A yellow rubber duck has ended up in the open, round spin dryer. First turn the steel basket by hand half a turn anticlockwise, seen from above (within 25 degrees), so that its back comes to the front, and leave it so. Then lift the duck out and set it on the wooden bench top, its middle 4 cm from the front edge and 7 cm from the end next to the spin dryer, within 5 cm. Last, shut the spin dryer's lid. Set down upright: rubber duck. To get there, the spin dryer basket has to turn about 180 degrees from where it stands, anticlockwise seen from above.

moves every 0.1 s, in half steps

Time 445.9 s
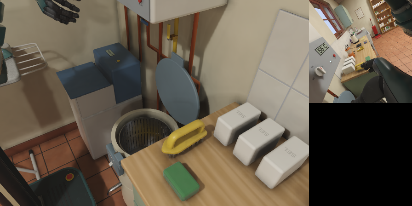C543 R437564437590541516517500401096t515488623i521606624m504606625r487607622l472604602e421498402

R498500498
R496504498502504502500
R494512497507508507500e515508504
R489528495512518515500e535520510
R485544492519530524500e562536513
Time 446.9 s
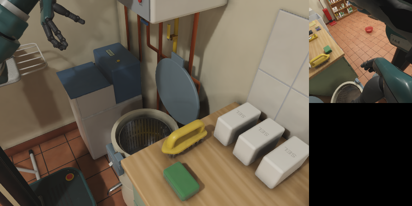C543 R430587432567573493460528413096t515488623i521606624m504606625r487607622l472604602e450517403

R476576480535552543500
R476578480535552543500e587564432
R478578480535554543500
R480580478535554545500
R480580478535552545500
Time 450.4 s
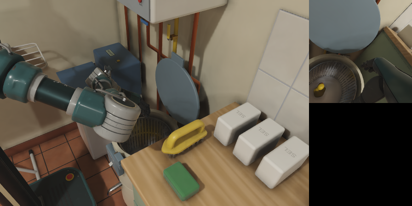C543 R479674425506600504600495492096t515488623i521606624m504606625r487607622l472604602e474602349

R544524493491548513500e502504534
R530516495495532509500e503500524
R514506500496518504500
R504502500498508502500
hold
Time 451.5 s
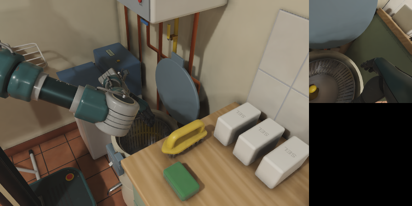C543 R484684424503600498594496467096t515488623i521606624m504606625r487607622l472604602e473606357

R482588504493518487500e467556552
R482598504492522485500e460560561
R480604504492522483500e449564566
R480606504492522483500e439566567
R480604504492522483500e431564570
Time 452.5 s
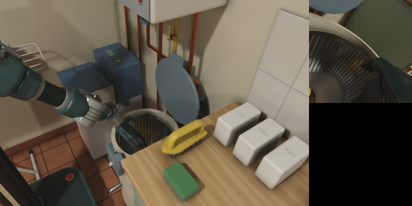C543 R478732425522596484577473443096t515488623i521606624m504606625r487607622l472604602e441634389

R498540484e462516520
R500526478e484510500
R507512473500494500500e510504479
R517504472500488500500e526502465
R530498479500480500500e534496462
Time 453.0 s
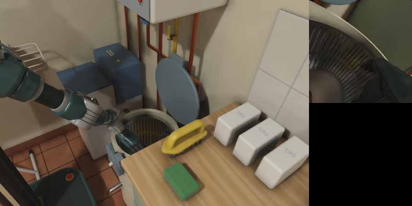C543 R480737420523596485580473447096t515488623i521606624m504606625r488607622l475603603e439636387

R540498480500476498500e536492462
R549498487500470498500l496502499
R553500492500468500500l495503499
R554500500500466500500l494503498
R555500508500466500500l493504498
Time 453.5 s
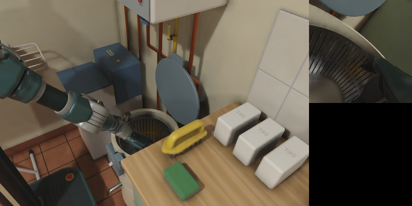C543 R492736420526596491592472472096t515488623i521606624m504606625r488607622l475602603e446634381

R552500515502466500500l493504498
R551498523502468500500l493504498
R547498527502468500500l492504498
R544498534502466500500
R539498540502466500500
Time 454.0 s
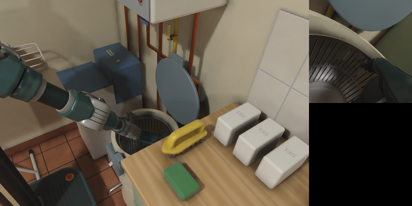C543 R502737429527596500596473500096t515488623i521606624m504606625r488606622l472602603e448632381

R533498545500466500500
R525498548500466500500
R517498550502466500500r499503499
R508498551502466500500r499504499l496504497
R498496553502466500500r499505499l496504497
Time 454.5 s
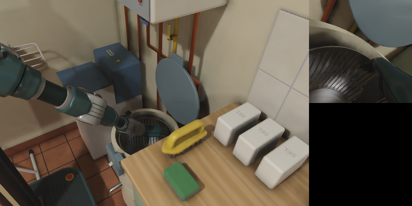C543 R504737442527596507592472528096t515488623i521602626m504603626r488604622l468605602e444632388

R487496552502464502500r499506499l497504497
R477494551500464502500i501506498m500504499r499506498l502501500
R469494548500464500500i501508497m501505499l504501500
R461494544500464500500i502510497m501506499l505497502
R452494537500464500500i502513496l503497502e512496483
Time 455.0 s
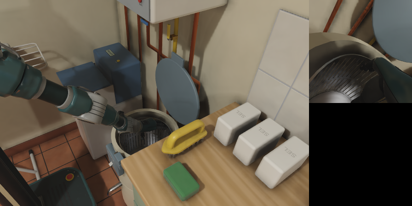C543 R496737453523596515579472554096t515488623i519597627m504604626r487610621l471606601e445632388

R447494532500464500500i503515495m501506499r500499501e515500474
R442494524500464500500i504516494r501497501e517498472
R440494519502464502500i505517494e519496470
R439492511502462502500i505518493m500500499e518496464
R438492503502462500500i506519492m500497500
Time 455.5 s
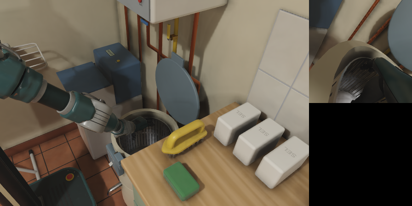C543 R481737455517596521560473575096t515488623i518600626m504609625r488607621l472605602e449631380

R443490498502466500500i507519492
R449490495502470500500i507519492
R462490498502478500500i508519492
R472490503502484500500
R483490510i509518492
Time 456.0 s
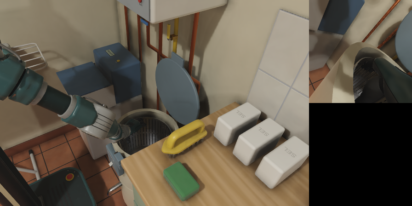C543 R473738451513596523547474584096t515488623i518605624m505607625r488607621l472605602e453630373

hold
Ri510517492
Ri511517492
hold
R490490515504494500500i512516492
R491490511
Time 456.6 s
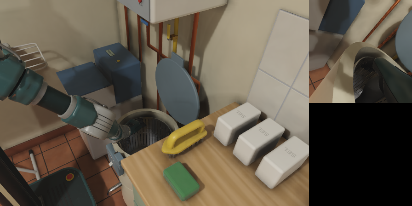C543 R473738450513596523547474584096t515488623i519606624m505607625r488607621l472605602e453630372

R492488505i512516492m499499500r500499500l500499500
R496488498i511515492
R499486492500500500500t500502501i502503499m500498501r500498500l500499501
R504480485498508502500t500511503i498493502m500496501r500498500
R514472482494524505500t500522504i496485505m500493501r500497500l500498502e529476485
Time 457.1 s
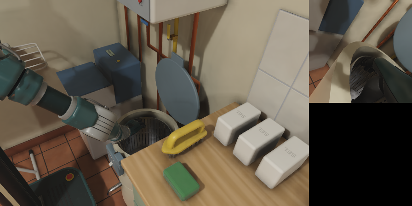C543 R473736448512597522548474584096t515491624i524608623m504605626r488605621l472604603e455629369

R522466478491538507500t501535503i497477505m500489500e531470491
R522462478487550509500t500523502i499485503r500496500l500497502e530468499
R522460478485556512500t500486497i500506498m500501499e529468505
R524460479483558512500t500486499i500511498m500501500r500496500l500498501e525470511
R524458481483558512500t500479497i500516497m500503500e520474514
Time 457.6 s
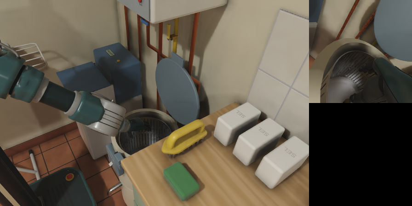C543 R479727442510599508581487558075t515505626i521593628m504597625r488600621l472600605e462621368

R520458484483558512500t500493498i500506498m500498500r500496500l500497501e514478517
R520460484483558512500i500504498l500498501e510484517
R520466482483560512500t500501499i500496499m500496500r500496500e504490520
R518474476483560512500t500504500i500503499m500499500r500498500l500498501e500494520
R515482472483560512500t500516501i500498500m500495500r500498500l500497501e494500523
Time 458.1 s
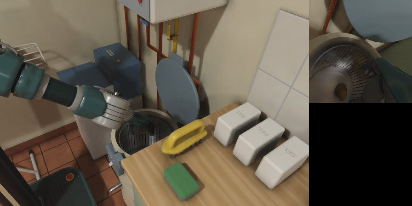C543 R484718436499600492599502511080t515500624i521595627m504594625r488595621l472597606e465618372

R513490468485560512500t500503500i500502499m500497500r500497500e492504523
R510496467485560512500t500501500i500495499m500495500r500495500l500498501
R508500465483560512500i500493499l500496502
R507500469483556512500t500508500i500500501m500497500l500497501
R507500471487550511500t500499500i500501500m500499500l500499500
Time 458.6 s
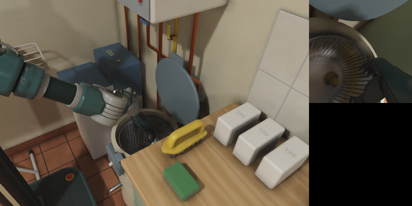C543 R486717427481597484591511459068t515507625i521591626m504589625r488590621l472591609e462620378

R506498477491538507500t500499500l500499500
R504500481492526505500t500511499i500491499m500496499
R499500492494514503500t501528497i500485500m500492499
Rt500496499i500501499m500501500l499504499
R498498500500502500500t500490500i500502499m500503500l499504499
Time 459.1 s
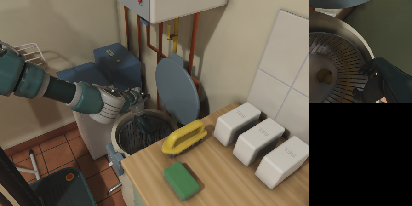C543 R487717423473595483579512440045t516524624i521582626m504583625r488590621l473587610e460621381

Rt499484500i500503499m500502500r500497500l499501499
Rt500492500i500501500m500502500r500499500l500501500
hold
hold
R498500500t500499500
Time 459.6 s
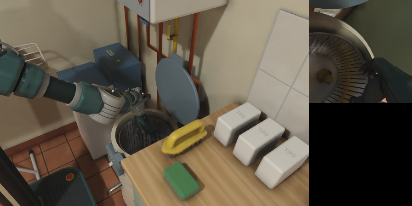C543 R487717423473595484579512440068t515505624i521588625m504588625r488588621l473590609e460621380

R498506500e501504506
R498516500e501514506
R498528500e500530504
R498540500e498542504
R498552500e495548509
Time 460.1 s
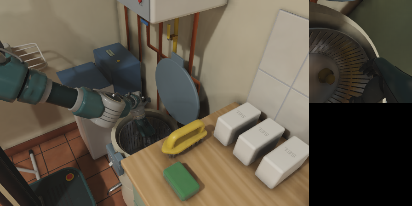C543 R487724423473595484579512440068t515505624i521588625m504588625r488588621l473590609e460626381

R498552500e495548509
R498546500e496546504
R498540500e498544502
R498538500e500542500
R498540500e500544502
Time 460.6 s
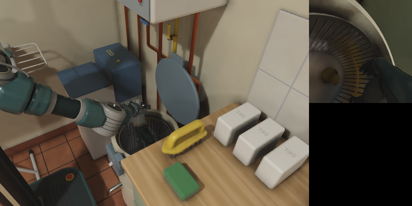C543 R487736423473595484579512440068t515505624i521588625m504588625r488588621l473590609e459637382

R498542500e498546502
R498542500e498544502
R498542500e498542502
R500542500e498542504
R500538500e500542502
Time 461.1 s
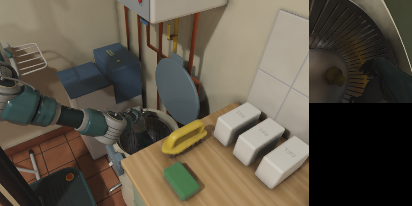C543 R487747423473595484579512440068t515505624i521588625m504588625r488588621l473590609e459648382

R498540500e500542502
R498540500e500544502
R498540500e500544502
R498540500e500544500
R498538500e502542500
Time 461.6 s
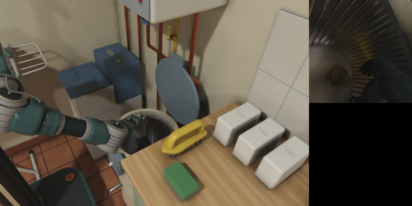C543 R487758423473595484579512440068t515505624i521588625m504588625r488588621l473590609e459659382

R498532500e506540495
R500518500e506526495
hold
R500500500
hold
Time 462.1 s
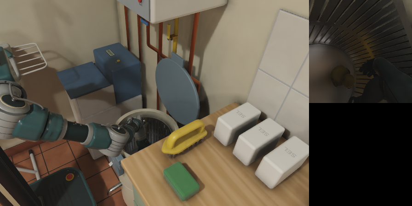C543 R487761423473595484579512440068t515505624i521588625m504588625r488588621l473590609e460664381

hold
hold
R500506498498498500500t500501500i500499500r500499500l500499500
R500514498498496500500t500506500i500497500m500498500r500497500l500497500
R502526498498492498500t500502500i500498500
R502534498498490498500t500503500i500498500r500497500l500497500
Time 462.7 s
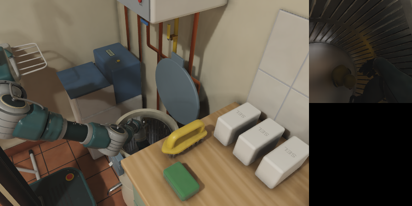C543 R487764423474595482581511442063t515509624i521586625m504587625r488586621l473587609e458666383

R502540496498488498500t500507500i500495500m500497500
R504542498498490498500t500501500i500499500m500500501
R502536498t500506500i500497500m500498500
R498528500t500498500i501500500m500498500
R498516500500500500500
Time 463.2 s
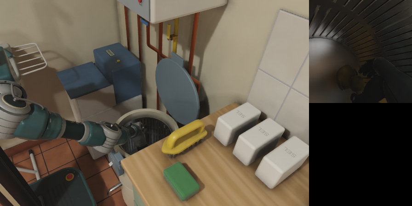C543 R488773422476595479584510447055t515513625i521583625m504584625r488584621l473586609e451670389

R498510498i500501500
R498504500
hold
hold
R500498500t500503500i500497500m500497500r500497500l500497500
Rt500505500i500495500m500495500r500495500l500494500
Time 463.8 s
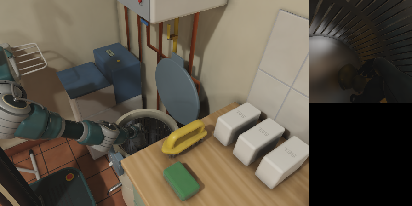C543 R488775422475595479584510447057t515511625i521583625m504583625r488584621l473585609e449671391

Ri500495500m500495500r500495500
Rt500504500i500495500m500495500r500495500l499495500
Rt500504500i500495500m500495500r500495500l499494500
Rt500504500i500495500m500495500r500495500l500494500
Rt500504500i500495500m500495500r500495500l500494500
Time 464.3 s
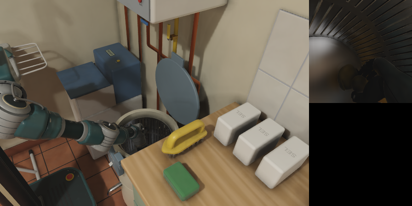C543 R488775422475595479584510447042t515518625i521574625m504574625r488576621l472575609e449671391

Rt500504500i500495500m500495500r500495500l500494500
Rt500499500i500495500m500499500r500495500l500495500
Rt500503500i500499500r500494500
Rt500509498i500498499m500498499
Rt501516497i500496499m500496499
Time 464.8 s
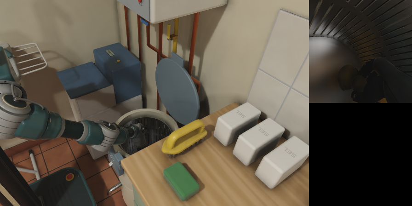C543 R488775422475595479584510447038t515519625i521571625m504573625r488567621l473569609e449671391

Rt501511498m500497499
Ri500494499m500495499l500499500
Ri500493499
hold
Rt500510498
Rt500511498
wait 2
R496496500t500512498
hold
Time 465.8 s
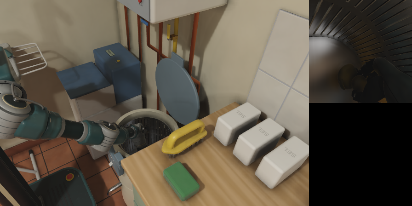C543 R488775422475595479584510447037t516520624i521571625m504572626r488567621l473568609e449671391

Ri499493499
hold
hold
hold
R500492500e500494502
R500482500e500484502
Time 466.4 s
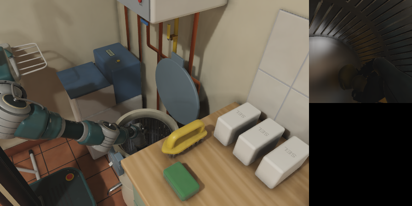C543 R488774422475595479584510447037t516520624i521571626m504572626r488566621l473568609e450670390

R500470498e500472504
R498460498e498460504
R498450500e502454500
R498442500e509450491
R498442500e509452491
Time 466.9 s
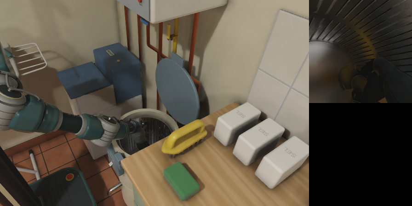C543 R488764422475595479584510447037t516520624i521571626m504572626r488566621l473568609e451660389

R498448500e504454498
R498454498e498456502
R498454498e498456504
R498454500e498454502
R498456500e496458504
